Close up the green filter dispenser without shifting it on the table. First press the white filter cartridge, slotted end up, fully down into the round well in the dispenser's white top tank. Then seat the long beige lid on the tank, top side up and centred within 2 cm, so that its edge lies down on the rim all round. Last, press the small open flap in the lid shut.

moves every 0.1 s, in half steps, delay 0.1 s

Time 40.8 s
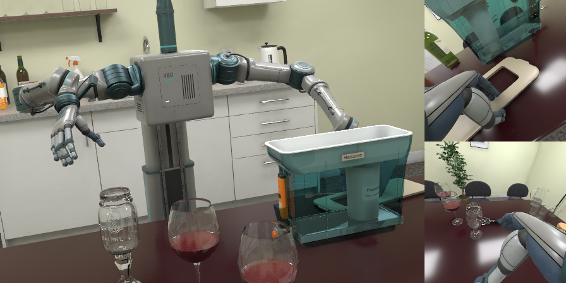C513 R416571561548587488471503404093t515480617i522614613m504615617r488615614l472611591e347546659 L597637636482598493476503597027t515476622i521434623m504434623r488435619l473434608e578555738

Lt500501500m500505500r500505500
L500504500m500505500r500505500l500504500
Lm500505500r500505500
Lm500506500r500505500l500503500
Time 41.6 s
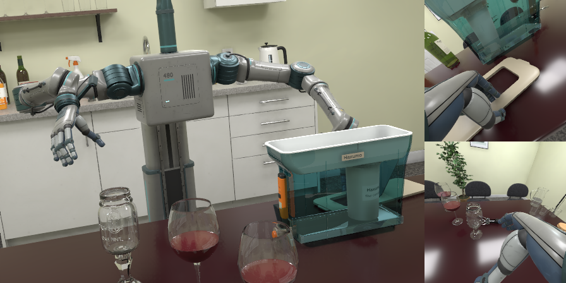C513 R416571561548587488471503404093t515480617i522614613m504615617r488615614l472611591e347546659 L597637636482598493476503597021t516474622i522437623m504440623r488443620l473442608e578555738

Lt506454474i498529489m501515493l500502500
hold
hold
Lm500512495r500503499
Lm500518491r501515493l499500500
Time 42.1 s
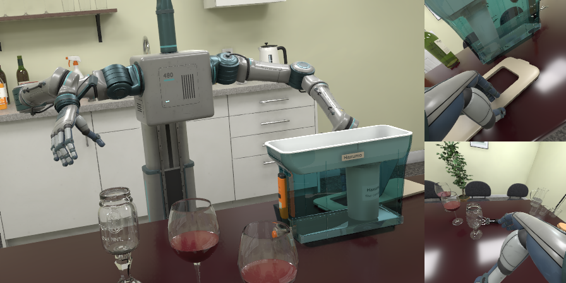C513 R416571561548587488471503404093t515480617i522614613m504615617r488615614l472611591e347546659 L597637636482598493476503597020t516474622i521437623m505440623r488443620l473443607e578555738

hold
hold
Lt505454474r503511494
Lt504454474m505514492
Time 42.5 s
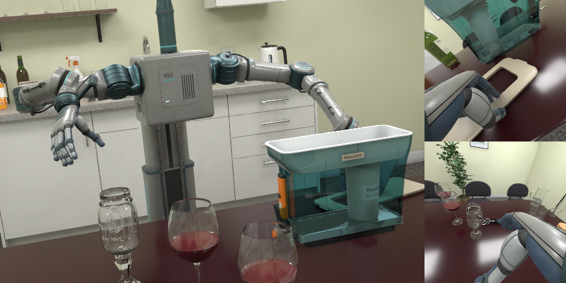C513 R416571561548587488471503404093t515480617i522614613m504615617r488615614l472611591e347546659 L596637636482598493476503597020t517474622i521438623m500442622r486446619l472443607e578555738

Lr503510495
hold
hold
hold
L500494500
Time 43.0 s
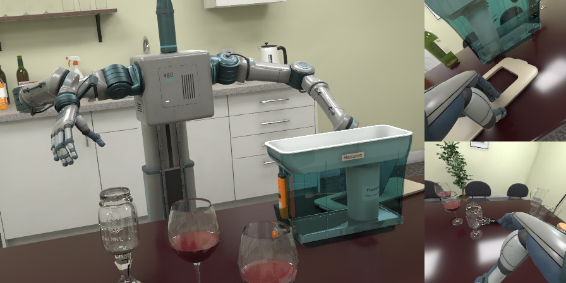C513 R416571561548587488471503404093t515480617i522614613m504615617r488615614l472611591e347546659 L597637636482598493476503597020t517475622i521438623m505441622r487446618l473443607e578555738

L499486498
L501472497
L500460500
L500444500
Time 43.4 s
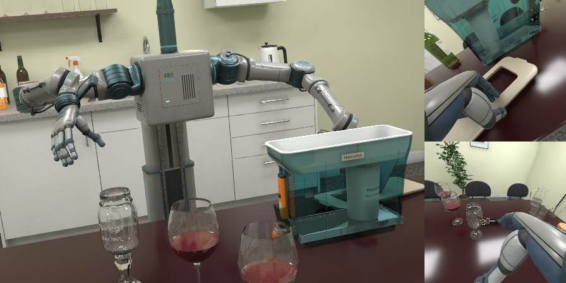C513 R416571561548587488471503404093t515480617i522614613m504615617r488615614l472611591e347546659 L596633636482598493476503597020t518474622i521438623m505441622r487446618l472443607e578554739

L500436500
L502444499
L500460500
L500478500
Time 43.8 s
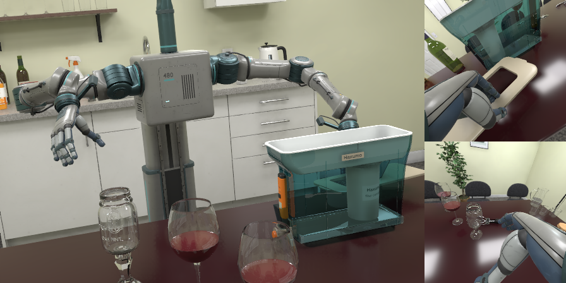C513 R416571561548587488471503404093t515480617i522614613m504615617r488615614l472611591e347546659 L596621636482598493476503597020t518474622i521438623m506441622r487446618l472443607e579550742

hold
hold
hold
L502476503498502497500
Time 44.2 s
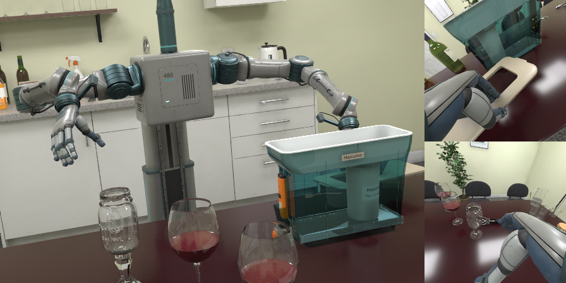C513 R416571561548587488471503404093t515480617i522614613m504615617r488615614l472611591e347546659 L596619636482598493476503597020t518474622i521438623m506441622r487446618l472443607e579549743

L504452507497506495500
L507422512495508496500
L508404514494510494500
L509396515493512493500
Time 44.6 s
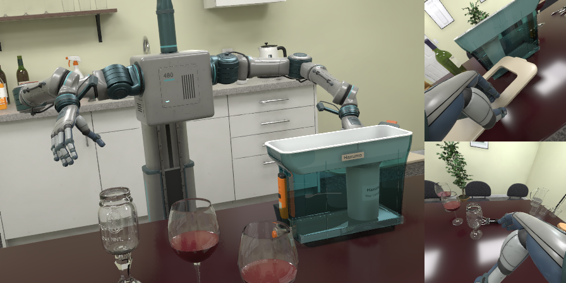C513 R416571561548587488471503404093t515480617i522614613m504615617r488615614l472611591e347546659 L598607638484598491480506598020t518474622i521438623m506441622r487446618l472443607e578546747

L509396515494512494500
L508398514494510494500
L506402510494510494500
L501412502495510496500
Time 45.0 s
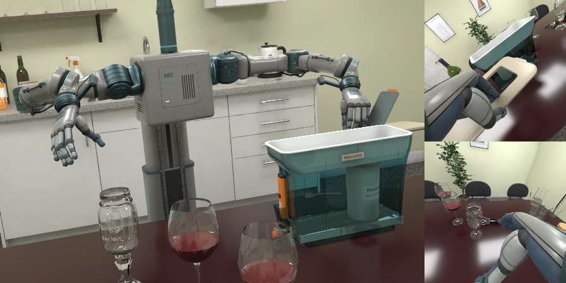C513 R416571561548587488471503404093t515480617i522614613m504615617r488615614l472611591e347546659 L600585641488598487489512599020t518474622i521438623m506441622r487447618l472443607e577542752

L495418491495510496500
L486434478497508495500
L479444466498506497500
L471460452499506498500e512504455
